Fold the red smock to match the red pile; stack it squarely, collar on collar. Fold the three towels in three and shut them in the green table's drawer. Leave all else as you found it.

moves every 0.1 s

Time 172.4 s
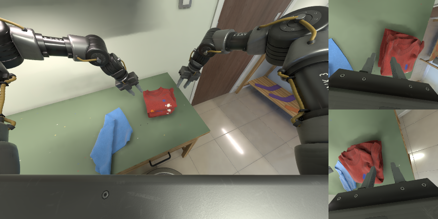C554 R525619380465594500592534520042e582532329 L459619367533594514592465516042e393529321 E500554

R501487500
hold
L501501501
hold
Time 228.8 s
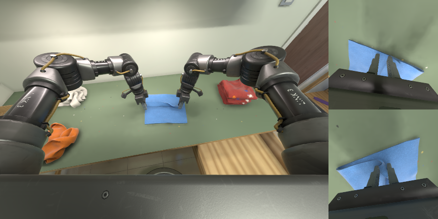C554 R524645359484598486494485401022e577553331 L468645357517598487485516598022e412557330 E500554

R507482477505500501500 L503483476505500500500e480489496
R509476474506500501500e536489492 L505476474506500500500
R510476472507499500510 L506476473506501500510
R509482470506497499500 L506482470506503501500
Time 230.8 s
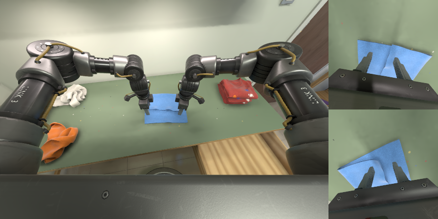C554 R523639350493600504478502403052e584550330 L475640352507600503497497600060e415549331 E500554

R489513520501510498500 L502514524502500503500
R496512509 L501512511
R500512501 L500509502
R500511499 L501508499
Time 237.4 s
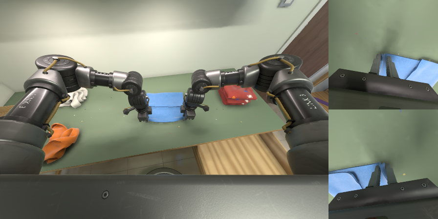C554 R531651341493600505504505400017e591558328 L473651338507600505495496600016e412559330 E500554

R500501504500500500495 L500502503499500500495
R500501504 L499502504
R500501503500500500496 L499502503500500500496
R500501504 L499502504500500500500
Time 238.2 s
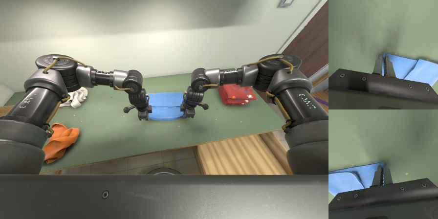C554 R531650343493600504504504400004e590558329 L472651340507600504495496600007e412559330 E500554

hold
L499502502
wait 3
R501492504 L500491505
R501482508499501500500 L500480510499501500500
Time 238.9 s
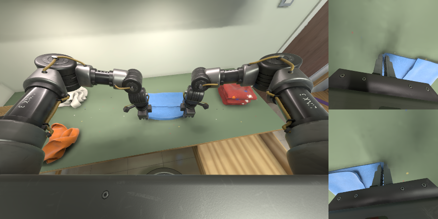C554 R531649344493600504504505400004e590557328 L472649341507600504495496600006e412558330 E500554

R500476513 L501473515499501500495
R500476516498501500500 L500473518499501500500
R500478519 L500475522499501500500
R500481523498501500500e491483502 L500478527498501500500e507477502
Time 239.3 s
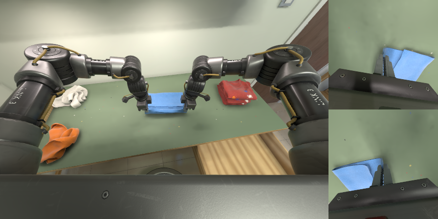C554 R531640351493600502503502400004e589551329 L472639348507600502497498600004e412551330 E500554

R499485526498501500500 L500483530e513475502
R499488528 L500486533499501500500e516478502
R500492529499501500500 L500491534499501500500e516486502
R500495530499501500500 L500495535499501500500e519496503
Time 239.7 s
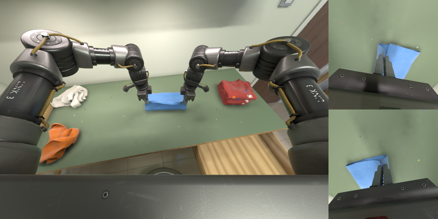C554 R531635361493600500502500400004e585546330 L472634361507600500498500600004e418543331 E500554

R500500530498501500500 L500501535499501500500e521500503
R500503530 L499505534499501500500e525504503
R500508527499501499500 L499509532e526508503
R500510525499501500500 L500511529499501500500e527514503
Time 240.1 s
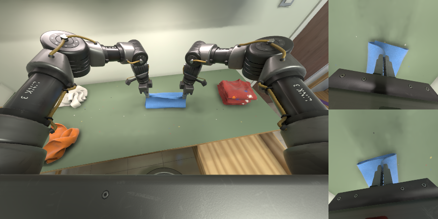C554 R531638372493600498501498400004e576548331 L472636374507600498499502600004e427545332 E500554

R500514521499501500500 L500516524e528518502
R500517519499501500500 L500521521499501500500e530521501
R499517516499501500500 L500522517e528521500
R500520510498501500500 L500523511499501501500e527523498
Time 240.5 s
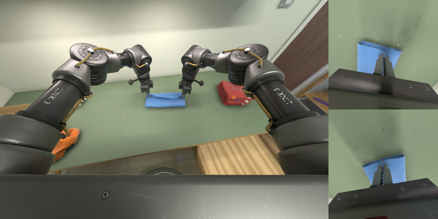C554 R531645379493600496500496400004e566553332 L472644382507600497500503600004e439553332 E500554

R500511506 L500513506
L500506502
hold
hold
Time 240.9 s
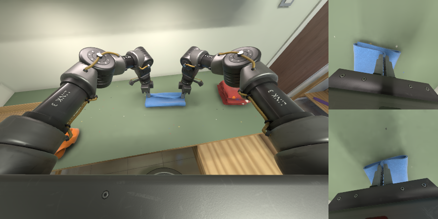C554 R531646381493600495500495400004e562555332 L472646383507600497501503600004e443555332 E500554

hold
R500500502501501499515 L500500502501500500514
R500499505502501499520 L500499505502500500520
R499498506503500500500 L500498507503500500500
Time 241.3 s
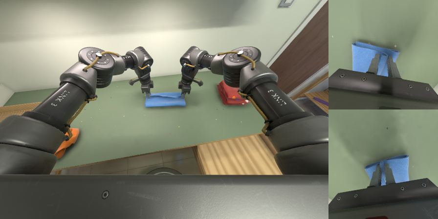C554 R531646382494600497499497400019e562555332 L472646384507600498501502600024e443555332 E500554

R500498507503500500524 L500497507504500499512
R500497508504500500500 L500497507504500499500
R500496509504500500500 L499496509504500500500
R499494511506500500500 L500494511505500500500
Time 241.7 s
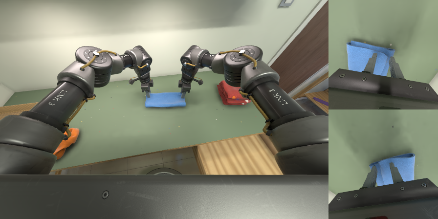C554 R531644385493600502499502400036e563554332 L472645387507600504501496600036e441555332 E500554

R500493513508500500500 L500492513506500500500
R500490514509500500500 L500489514507500500500
R500487513509499500506 L500487513508501500506
R500484510506496500500 L500484509506504500500
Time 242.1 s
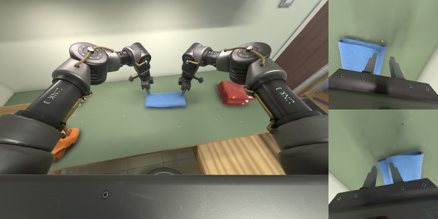C554 R531640390494599513500513401042e566552332 L472641392507599513502487599036e439552332 E500554

R500482506503493499500 L499483504503507501500
R501482502501490499500 L499482501501510501500
R501483499500489499505 L499483498500511502505
R501487498501486499500 L499486496501514501500
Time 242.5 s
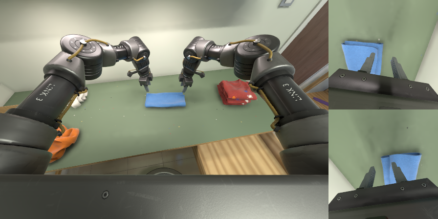C554 R531634391493599514513515402047e568547332 L472634393507599514515485598047e437547332 E500554

R500491497501484499504 L499491494501516501505
R500496495501482500500 L498496494501518500500
R500498495500481500505 L499499494500519500504
R501500494500481500500 L499500493500519500500
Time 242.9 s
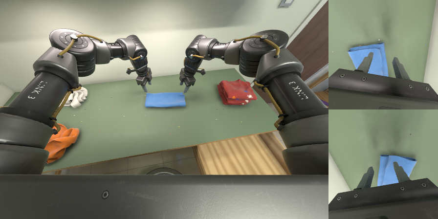C554 R531632389490599513537516408056e571544332 L471632390510599513538485591056e433543332 E500554

R500499495501481500500 L500499493501519500500
R500499494501481500500 L500499493501519500500
R500499494501481500500 L499499493501519500500
R500499495501481500500 L499499493500519500500
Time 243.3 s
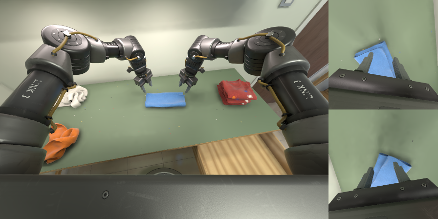C554 R531632387487599511559517421056e573542331 L471632388513599511561483578056e429541332 E500554

R501499495501481500500 L499499493500519500500e496492499
R500499495500481500500 L500499493501519500500e497492499
R501499495500481500500e500492499 L499499493501519500500e497492499
R500499494501481500500 L499499493501519500500
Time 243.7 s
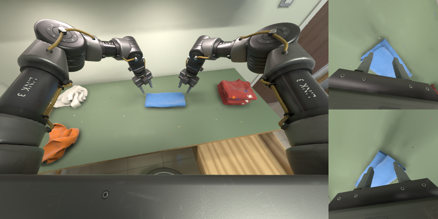C554 R531632385485599508577517439056e574540331 L471632385515599508578483560056e427538332 E500554

R500499494501481499500 L499499493501519500500
R500500494501481500500 L499499493501519500500
R500499495501481500500 L500499493501518500500e496501500
R501499495501481500500 L499500493501518500500
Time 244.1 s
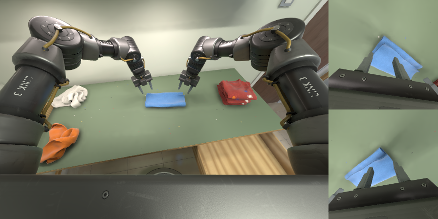C554 R531631383483598506591517461056e575537331 L471631382517598505591483538056e426537331 E500554

R500499495501482500500 L499500493500519500500
R500499495500482500500 L499499493500519500500
R500499494500481500500e500501500 L500499493501519500500
R500499494501481500500 L500499493501519500500e498501500
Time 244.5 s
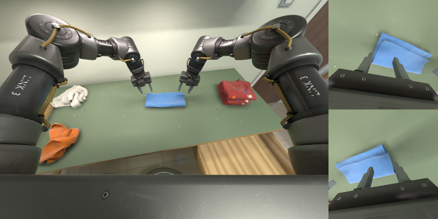C554 R532631381483598502597517486056e575536331 L470631380517598502598482513056e425536331 E500554

R501500495501482500500 L499499494501518500500
R500499497501488500500 L500499496500512500500
hold
hold
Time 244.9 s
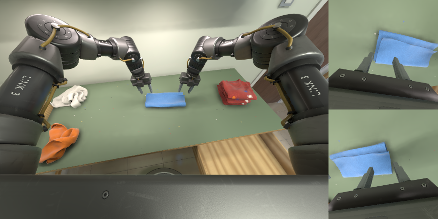C554 R532631380482598500598518500056e575536330 L470631378518598499598482499056e425536331 E500554

hold
R498513496503500499500 L501513498504500501500
R496527492507500498500 L502527496508500502500
R495536489510501498500 L502536494510499502500
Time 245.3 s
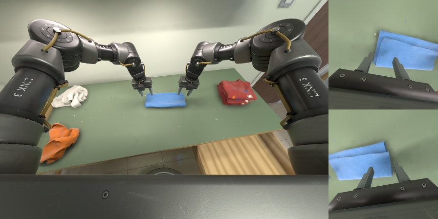C554 R531638378484599506599516501056e576538331 L471638378516599506599484498056e424538331 E500554

R495534491510501499500 L502534496510499501500
R497527494507500499500 L501527497507500500500
R499519497 L501519499
R499513499501500500500 L500513500501500500500
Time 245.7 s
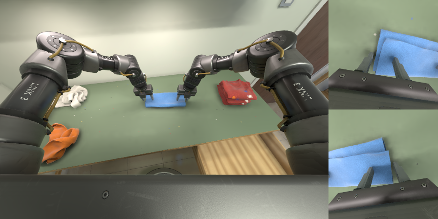C554 R530647376486598514599514501056e578544331 L471648377516598514599485497056e422545332 E500554

R500512500 L500512500
R500508500
L500503499
hold
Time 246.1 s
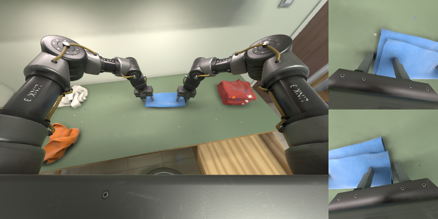C554 R530650376485598514599515501056e578547331 L471650377515598514599485497055e422547332 E500554

hold
R499501500500500501493 L502502500500500499494
R497501500500500502487 L503501500500500498487
R495501500500499503500 L505501500499501497500
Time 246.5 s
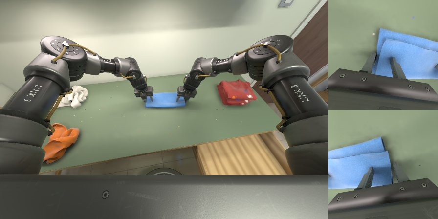C554 R529650376483598514599517501047e578547331 L472650377517598514599483497043e422548332 E500554

R494501500500499503482 L503501500499501497493
R496500501500499503500 L504501500500501496500
R497501500500500504493 L504501500500500496493
R496501500500500505500 L504501500500500495500
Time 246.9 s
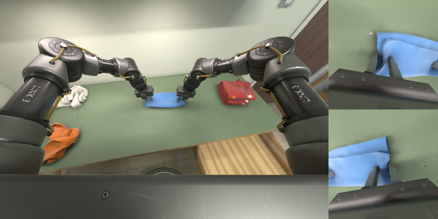C554 R527650376478597514598522502030e580548331 L474650377522597513597478496029e420548332 E500554

R497501500500499506493 L504501500500501495493
R495501500500498507500 L505501500500501493500
R497501500500499508493 L504501500500501492493
R496501500499499507500 L504501500500501493500
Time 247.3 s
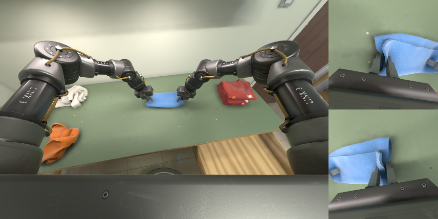C554 R525649376469594514595531503018e585550330 L475650377531594513595469495016e416550331 E500554

R497501500499499505491 L503501500500501495492
R498500500500500502491 L503501500499500497492
R499500500500500501493 L502501500499500499495
R499500500500500500493 L502501500500500500495
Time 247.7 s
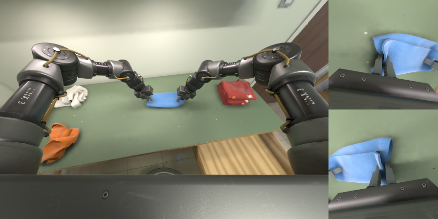C554 R525649376466593514594534504014e587551330 L476649377535593513594466494007e414551331 E500554

R500501500500500500493
hold
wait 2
R500492500 L500494498
R500484499 L500485497
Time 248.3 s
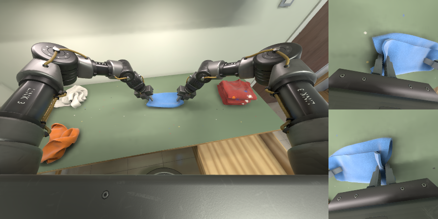C554 R524649376466593514594534503013e587550330 L476648377534593513594466494007e413551330 E500554

R500478498 L500479495
R501478496500499500500 L500478492500499500500
R501479495500495500500 L501479487500495500500e492482497
R502481495500491500500e502481498 L502480483500492500500
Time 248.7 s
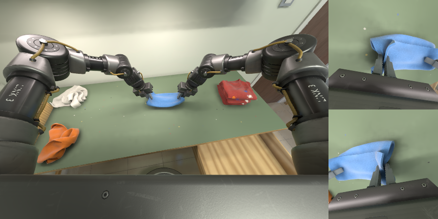C554 R525640375465593513594534506013e589544329 L477640373534593514594466496007e410545329 E500554

R502483494500489499500e501481498 L503482479499489500500
R502483494500488499500 L503483476499488500500
R502483493500488500500 L504484474499488500500
R502484493499488500500 L505484474500489500500
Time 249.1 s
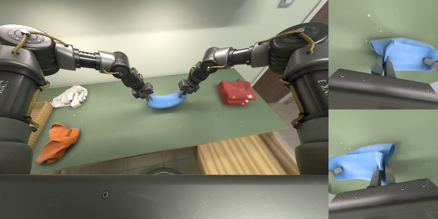C554 R525633372464593508592533520013e590538328 L478634365532593519593466511007e407539328 E500554

R502485494499488500500 L505485474500489500500
R501487494500488500500 L506487474500488500500
R501489495501487500500 L507489475500487500500
R501492496501486500500 L509493475500486501500
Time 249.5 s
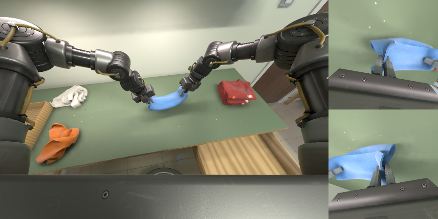C554 R526628370464593502588534535013e590534327 L480628355528593524591466525007e407535327 E500554

R501494497501486501500 L511495476500486501500
R501496498501486501500e499501500 L512496476501486501500e526490505
R501497498501486501500e499502501 L512497477501485501500e529489504
R501497497501486500500 L512497477501485501500e534489504
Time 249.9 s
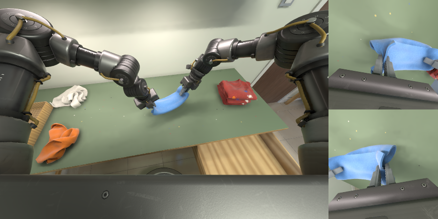C554 R526627369463593496579534551013e589533327 L484627345522593530585466541007e415532329 E500554

R501496497501486500500 L512497477501485501500e536491504
R501496498501487500500 L511496478501486501500e537489502
R500498499501491500500 L508498484e526493501
L503500493500496500500e511497500
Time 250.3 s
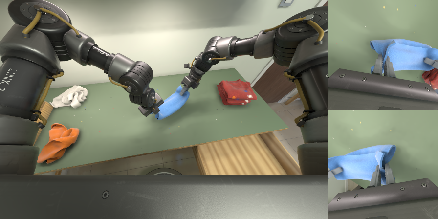C554 R526625368464593491569533564013e586531328 L489625338516592535577466554007e428528330 E500554

R500500500500499500500
L499500500499499500500
hold
hold
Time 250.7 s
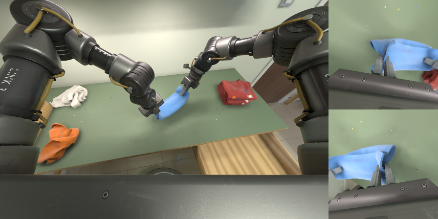C554 R526625368464593491569533564013e587531327 L489626337516593534576466555007e429528330 E500554

hold
hold
hold
B500500495
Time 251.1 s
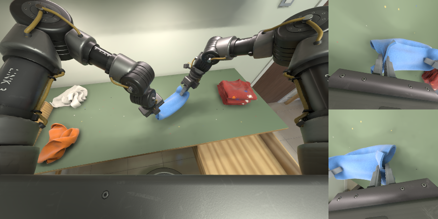C554 R526625368464593491569533564013e586531328 L489625337516593534576466555007e429528330 E500554

B500500486
B500500475
R502499500 B500500465
R503499500 B500500456
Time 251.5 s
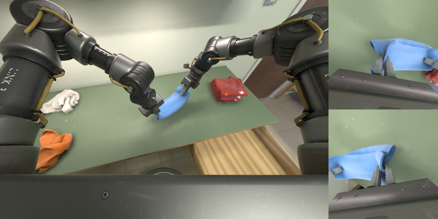C554 R526625368464593491569533564013e585531329 L489625337516593534576466555007e427528328 E500554

L501500500 B500500447
B500500440
R501500499 B500500431
L501499499 B500500427
